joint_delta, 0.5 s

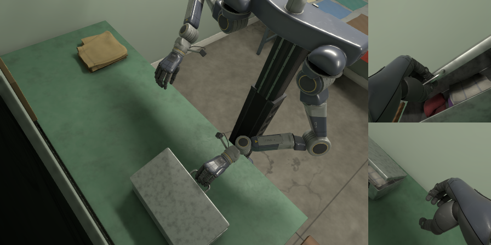R joints 96 92 -114 135 31 -28 55, 388 -243 1173, 24 9 -97, 93 26 26, 39, tips 15 20 124, 21 74 125, 4 74 126, -13 74 122, -27 77 109. L joints 90 27 -132 92 -62 -35 93, 504 143 991, 59 -3 -81, -81 3 -59, 0, tips 15 -50 121, 25 -50 125, 4 -50 123, -12 -47 120, -27 -59 109. Torso joints 795. Base. Camera 934 404 2041, -43 -41 -80, -77 63 10

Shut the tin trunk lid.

R500498498499498500499499t500500500i500500500m500499500r500499500l500500500 L477512469445396474636500t506481490i494515492m501503498r500500500l500501500 T501 B500500500
